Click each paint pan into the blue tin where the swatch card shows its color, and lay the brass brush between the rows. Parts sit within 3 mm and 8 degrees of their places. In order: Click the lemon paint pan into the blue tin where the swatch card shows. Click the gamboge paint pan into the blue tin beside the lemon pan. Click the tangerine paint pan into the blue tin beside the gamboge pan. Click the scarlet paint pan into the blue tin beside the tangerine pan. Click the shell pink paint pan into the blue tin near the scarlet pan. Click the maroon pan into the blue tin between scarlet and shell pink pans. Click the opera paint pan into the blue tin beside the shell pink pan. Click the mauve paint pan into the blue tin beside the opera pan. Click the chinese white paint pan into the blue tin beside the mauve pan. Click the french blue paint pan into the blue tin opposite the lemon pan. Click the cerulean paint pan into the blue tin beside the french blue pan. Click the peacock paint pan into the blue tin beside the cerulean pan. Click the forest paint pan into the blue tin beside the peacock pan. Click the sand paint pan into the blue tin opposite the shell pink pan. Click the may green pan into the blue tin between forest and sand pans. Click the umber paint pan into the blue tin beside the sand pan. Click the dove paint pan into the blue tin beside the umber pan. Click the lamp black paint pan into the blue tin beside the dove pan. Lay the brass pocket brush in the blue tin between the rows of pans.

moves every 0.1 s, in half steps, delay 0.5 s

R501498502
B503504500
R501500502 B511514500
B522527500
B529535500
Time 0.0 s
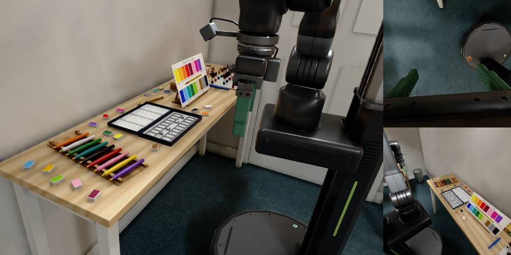C527 R526556369500600500531500595110e575447429

B529536500
B523529500
B513517500
hold
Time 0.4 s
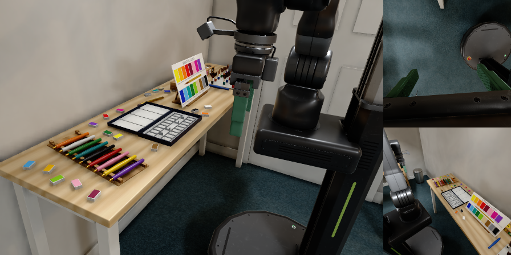C527 R523556367500600500531500595110e572447427

hold
hold
hold
hold
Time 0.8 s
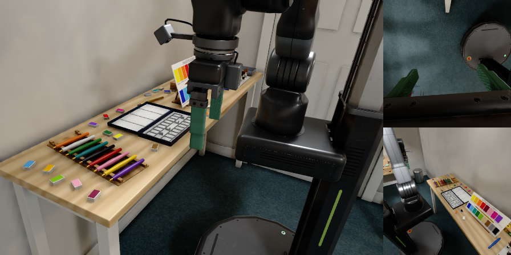C527 R506557356500600500531500595110e557447417

hold
hold
R491504518500502500460
R480512538500502500460
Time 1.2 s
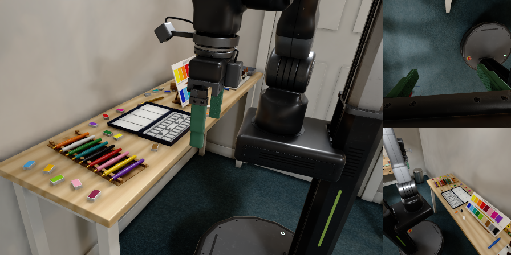C527 R507556357500600500531500595110e556447417

R464522561500504500460
R451528580500506500500
R446532590500506500460
R447532592500506500460
R447532592501506502500
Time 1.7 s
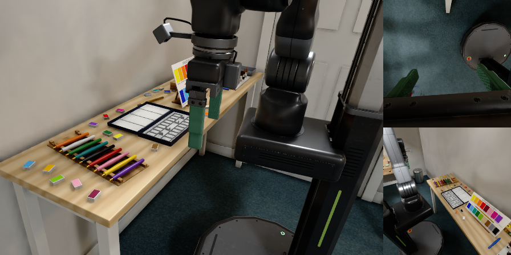C527 R506557357500600500531500595110e555447417

R447532592501506502500
R447532592500506500500
R447532592500506500500
R447532592501506502500
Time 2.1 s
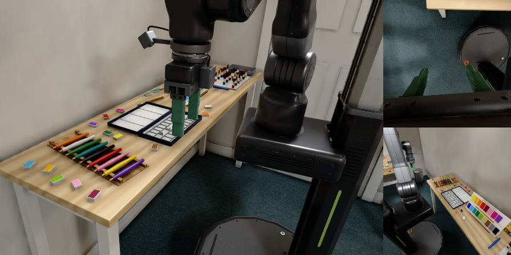C527 R497562373501600500535500594062e551446420

R446532590501506502500
R446534590503506501500
R446532590503506501500
R447532592500506500500
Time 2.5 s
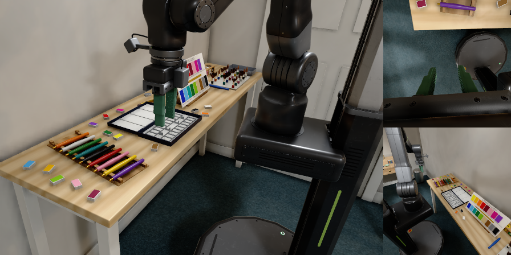C527 R485570392501600499539500592040e544447424

R447532592500506500500
R449532591501506502500
R448532589501506502500
R448534589503506501500
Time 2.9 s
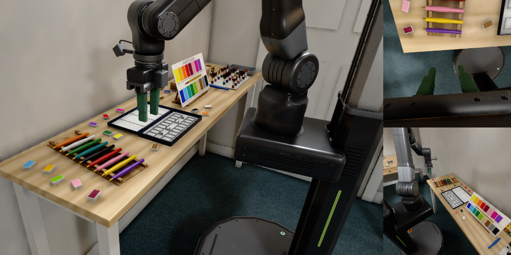C527 R474577411500600500543500590040e534450427

R448536589502506501500
R449542585500506500500
R452550582500506500500
R458562574501506502500
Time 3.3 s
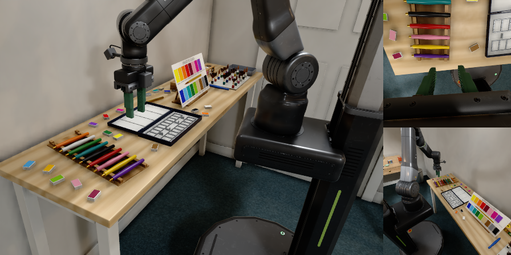C527 R462584430500600499547500588040e521454432

R465572563501506502500
R478576543
R487572525503504501500
R495554510
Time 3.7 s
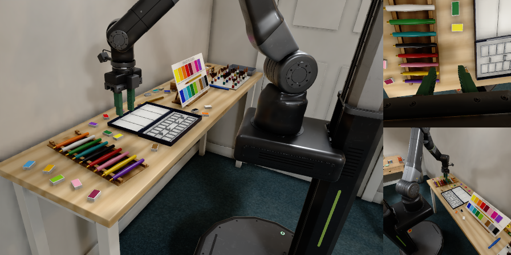C527 R451592449501600499551500586040e508462440

R501534504500502500500
R503514501
hold
hold
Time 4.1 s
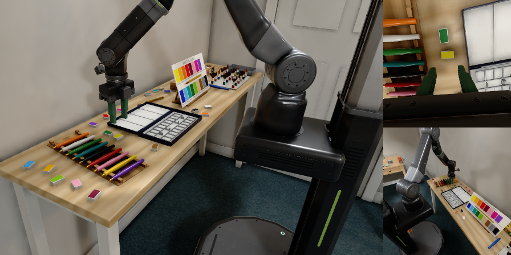C527 R443607462501600499554500584040e494473447

hold
hold
hold
R504496499
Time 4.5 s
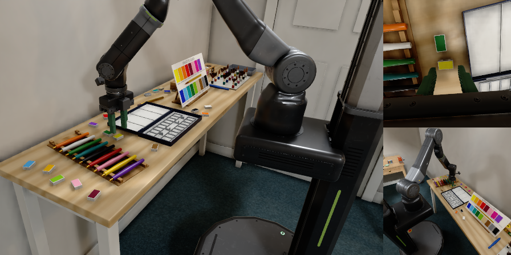C527 R442616464501600500555500583040e489479448

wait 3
R498512501
R494524502501502502500
R496526501
R498520501
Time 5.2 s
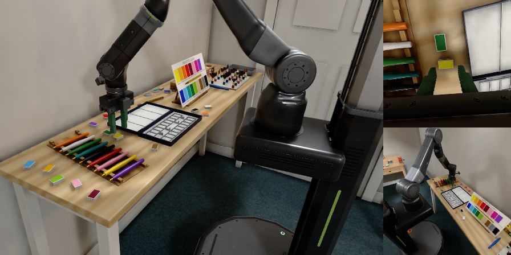C527 R442615463500600500555500583040e489479448

R502514499
R502510499
hold
hold
hold
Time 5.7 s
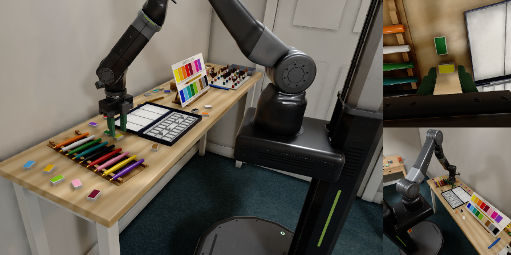C527 R441619464500600500556500583040e487482447

R503498501500500500460
hold
hold
hold
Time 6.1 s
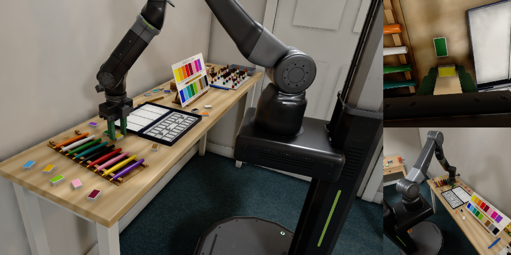C527 R441622463500600500556500583040e485483447

hold
hold
hold
hold
R502482499500504500500
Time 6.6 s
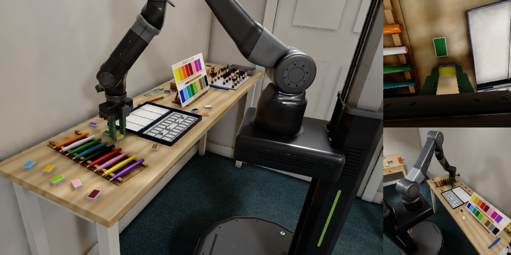C527 R441622464500600500556500583031e486483447

R503464501500512500500
R512454505500532500500
R523456507500552500500
R536464510500560500500
R546474513500562500500
R551486516500562500500
R553492517500562500500
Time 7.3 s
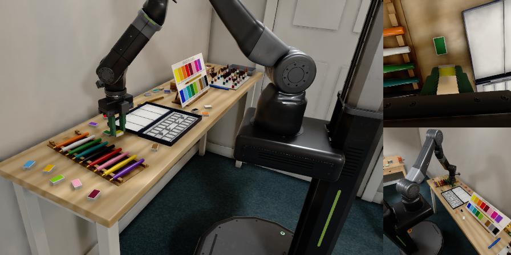C527 R441617464500600500562500579031e487481447

R554496519500562500500
R553500517500564500500
R553504517500564500500
R553508515500562500500
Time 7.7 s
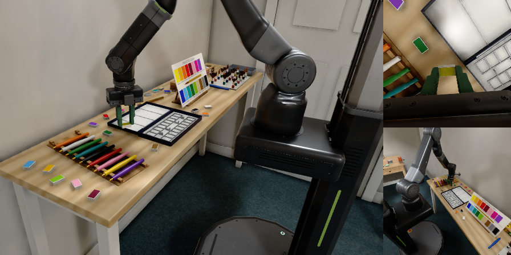C527 R449611466500600500589500545031e494474449

R544514514500556500500
R535518510500546500500
R521518506500532500500
R509514501500520500500
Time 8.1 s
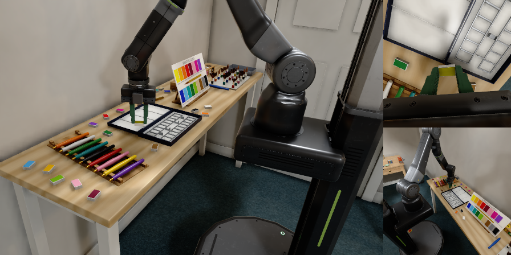C527 R460610470500600500600500499031e498470451

R502508499500510500500
hold
hold
R504510499
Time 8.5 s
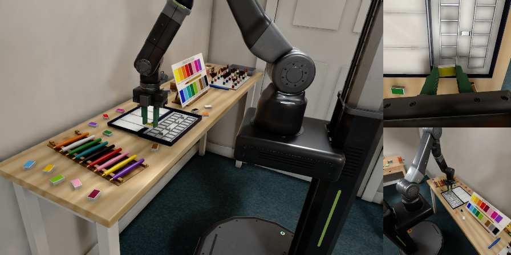C527 R469614472500600500593500462031e499469453

R504522501
R503524501
R502520499
R502518499
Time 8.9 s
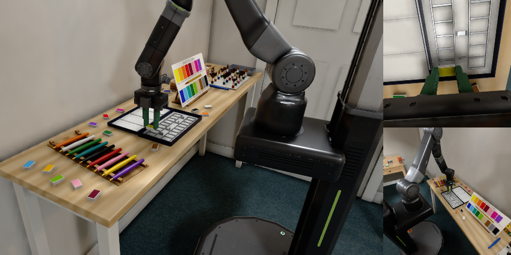C527 R469615472500600500590500456031e497471454

R502520499
R503522501
R502526501
R503526501500502500500
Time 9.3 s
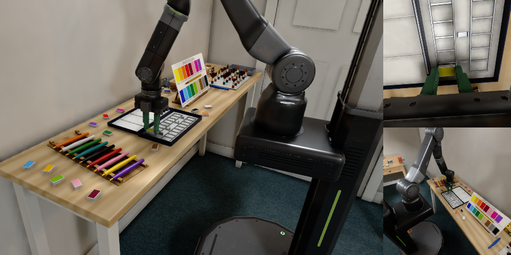C527 R469620472500600500590500456031e495473454

hold
R502516501
R502506501
R502500501
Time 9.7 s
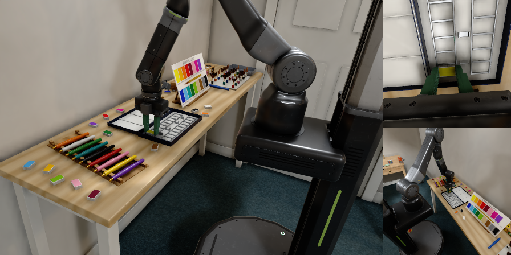C527 R469621472500600500590500456031e493475454

R502492501
hold
hold
hold
